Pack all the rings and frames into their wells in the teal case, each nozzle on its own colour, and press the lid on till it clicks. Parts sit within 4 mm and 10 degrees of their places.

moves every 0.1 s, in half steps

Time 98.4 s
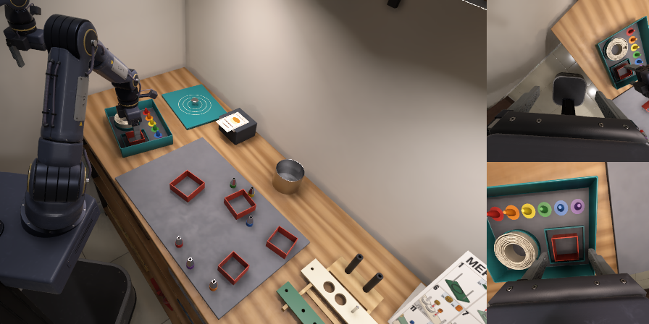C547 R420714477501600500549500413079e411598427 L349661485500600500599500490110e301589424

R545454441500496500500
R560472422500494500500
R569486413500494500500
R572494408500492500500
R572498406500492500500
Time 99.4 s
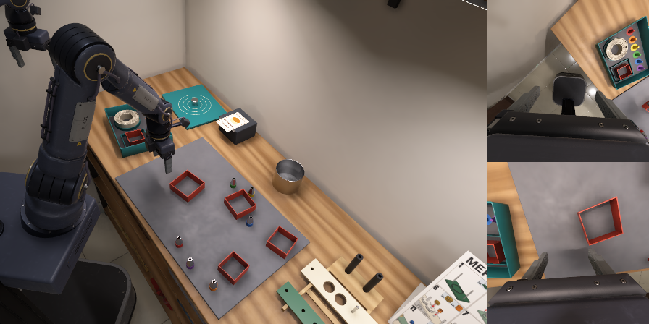C547 R456709432500600501560501420079e431587394 L349661485500600500599500490110e301590424

R571498409500494500500
R569498409498494499500
R572498408499492497500
R571498409501492498500
R571500409500492500500
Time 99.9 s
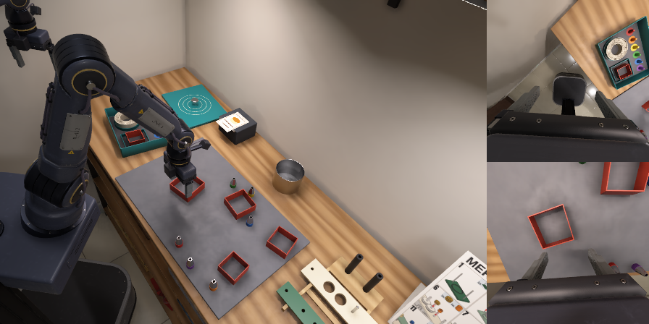C547 R475709408500600501565501424079e435587383 L349661485500600500599500490110e301590424

R572500408498492499500
R571498409498492499500
R572498408500492500500
R572500408500492500500
R572500406499492497500
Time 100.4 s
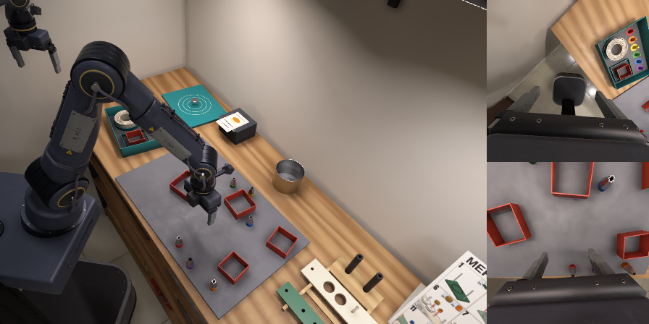C547 R493709385500600501570501428079e441590385 L349661485500600500599500490110e301590424

R572498408499492497500
R570498407500492500500
R568500410500492500500
R567504412500494500500
R562510419500494500500
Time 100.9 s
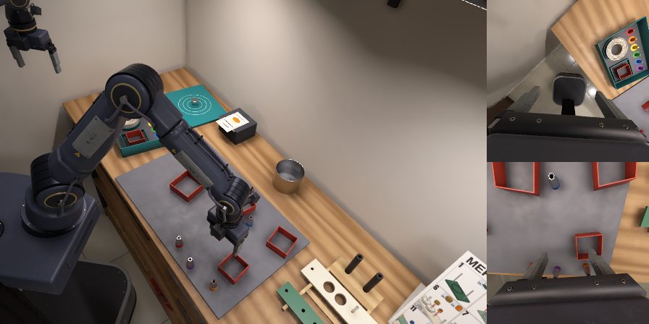C547 R512710361499600501574501433079e456600386 L349661485500600500599500490110e301590424

R547520436
R532526455499498497500
R519524474
R508520488
R502514496
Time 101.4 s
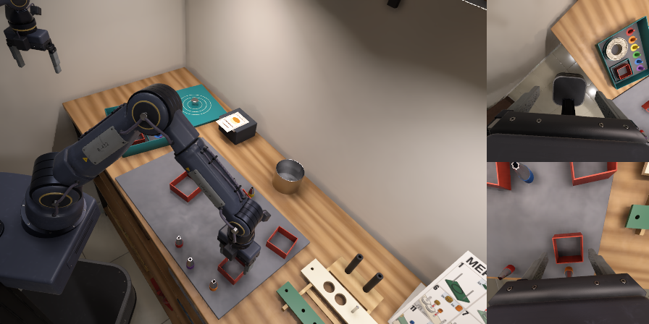C547 R518716353500600500575500434079e465608384 L349661485500600500599500490110e301590424

R499510497
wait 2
R496498498
hold
R498500499
R497508497
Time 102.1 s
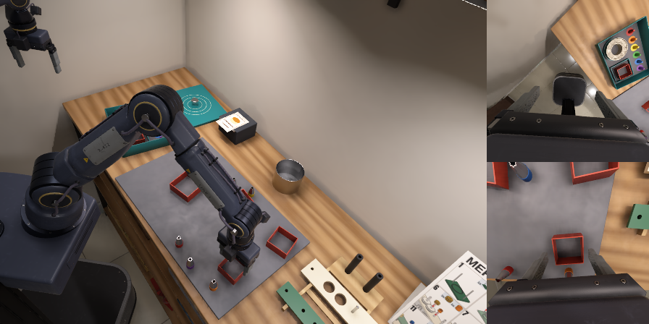C547 R518717353500600500575500434079e466609384 L349661485500600500599500490110e301590424

R496520494
R496528494
R499530497
R498522499
R498514499
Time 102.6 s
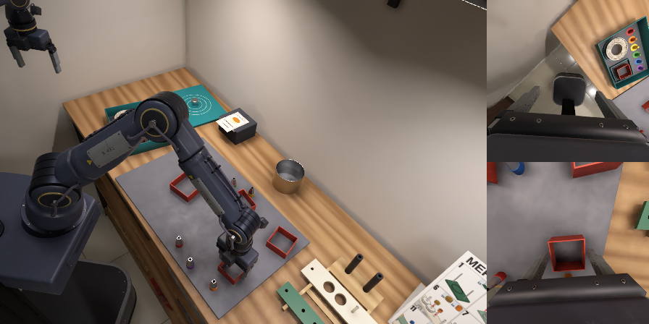C547 R518724352500600500575500434079e469613383 L349661485500600500599500490110e301590424

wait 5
R496498498
hold
hold
hold
R498498499500500500482
hold
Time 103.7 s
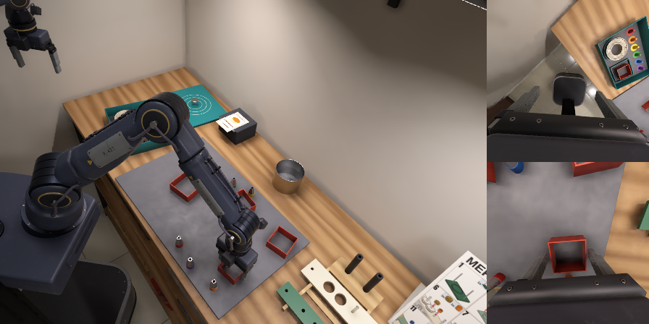C547 R518725352500600500575500434079e469613383 L349661485500600500599500490110e301590424

hold
hold
hold
hold
R499490497
R497476497
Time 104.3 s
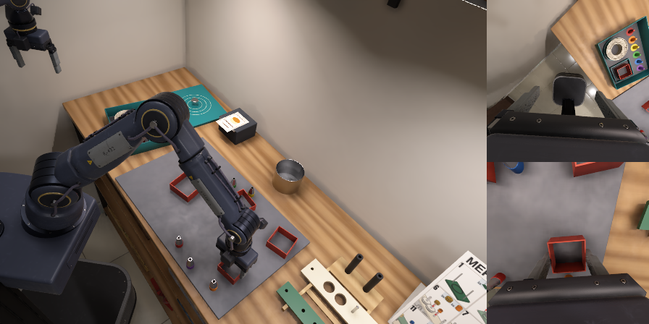C547 R518724352500600500575500434065e469613384 L349661485500600500599500490110e301590424

R496454498
R496432498
R493426510
R485434528500502500500
R471448553
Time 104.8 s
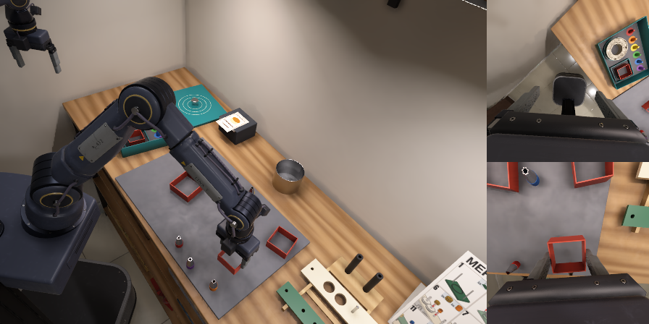C547 R517709355500600500575500433065e460603384 L349661485500600500599500490110e301590424

R458466575500504500500e449458520
R451480592502506501500
R446492598501508503500
R443498599499508502500
R442498597500508500500
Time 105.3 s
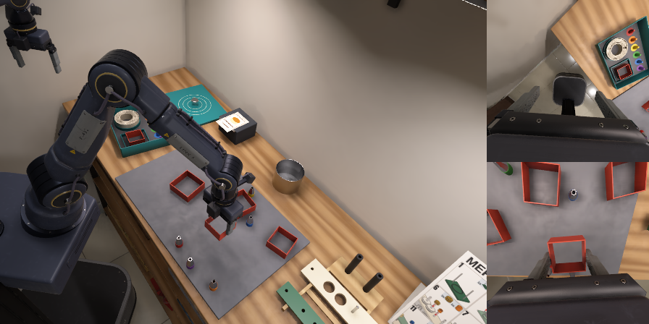C547 R505704378500600500571500429065e447593388 L349661485500600500599500490110e301589425

R439498593500506500500
R436498590502506501500
R435498589502508501500
R429498591500508500500
R428498588500508500500
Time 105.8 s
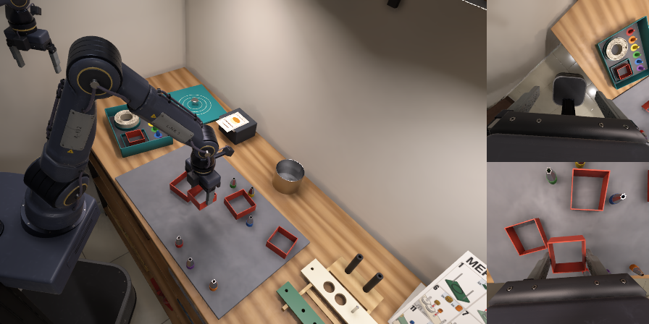C547 R489704403500600500566500425065e438588386 L349661485500600500599500490110e301589424

R425498586502508501500
R424498584502508501500
R423498581500506500500
R422498578500506500500
R422498578502508501500
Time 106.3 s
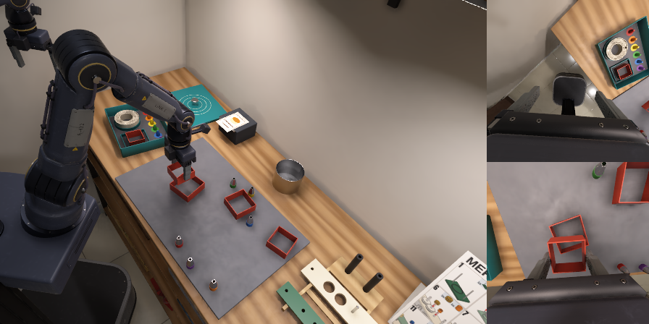C547 R469704426500600500561499421065e433587388 L349661485500600500599500490110e301589424

R421498580502508501500
R421498580500508500500
R421498580500508500500
R422498578502506501500
R422498578502506501500
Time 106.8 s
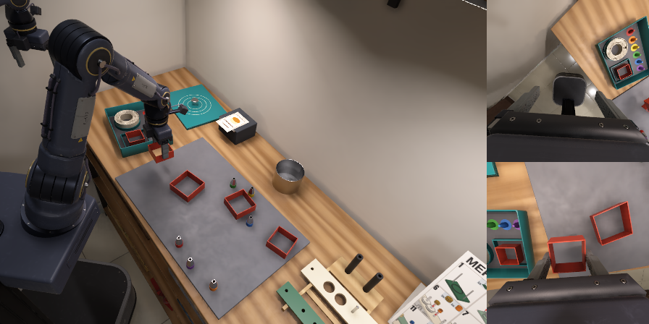C547 R449704447500600500556500417065e428587399 L349661485500600500599500490110e301589424

R421498580502508501500
R422498578502508501500
R422498578500506500500
R424504577500506500500
R428510575502506501500
